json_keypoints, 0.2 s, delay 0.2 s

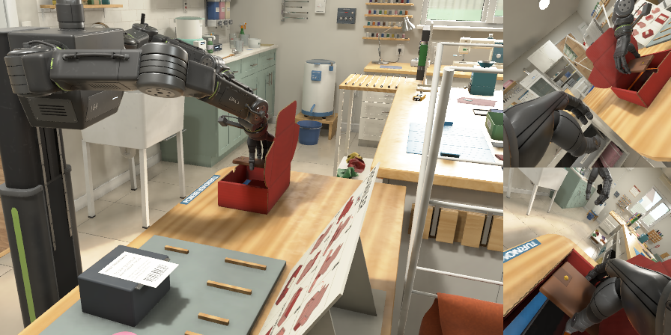R 519 87 105, -1 0 -100, 18 98 0, 64, tips 12 -1 106, 18 75 106, 3 76 105, -11 76 102, -23 74 92. L 427 367 178, 26 -15 -95, -86 41 -30, 28, tips 12 -19 104, 20 -60 105, 5 -60 105, -8 -33 56, -18 -32 50. Base. Camera 707 -1128 535, -15 93 -34, 99 17 2
{"right": {"points": [520.2, 86.4, 224.9, 511.8, 45.3, 104.9, 527.0, 127.9, 104.9], "thumb": [12.2, -0.9, 105.6], "index": [17.5, 75.3, 105.8], "middle": [3.2, 76.0, 105.4], "ring": [-10.9, 75.8, 102.0], "little": [-23.4, 74.0, 91.9]}, "left": {"points": [395.7, 385.0, 292.7, 406.1, 377.2, 171.0, 447.6, 357.7, 185.3], "thumb": [12.3, -18.9, 104.0], "index": [19.6, -59.7, 105.0], "middle": [5.3, -59.5, 104.8], "ring": [-8.3, -33.2, 56.3], "little": [-17.7, -32.5, 50.2]}, "base": [0.0, 0.0, 0.000]}

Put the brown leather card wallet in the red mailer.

{"right": {"points": [528.8, 84.5, 167.2, 522.7, 50.6, 47.2, 535.2, 118.4, 47.2], "thumb": [13.2, 17.1, 106.6], "index": [17.3, 65.5, 106.0], "middle": [3.3, 71.2, 105.2], "ring": [-9.9, 72.4, 102.1], "little": [-23.4, 73.9, 92.0]}, "left": {"points": [396.2, 384.7, 292.5, 406.9, 376.9, 170.9, 447.9, 357.6, 185.0], "thumb": [12.2, -19.1, 104.0], "index": [19.5, -58.9, 104.8], "middle": [5.5, -58.9, 104.9], "ring": [-8.3, -33.2, 56.1], "little": [-17.9, -32.9, 49.7]}, "base": [0.0, -0.1, 0.000]}
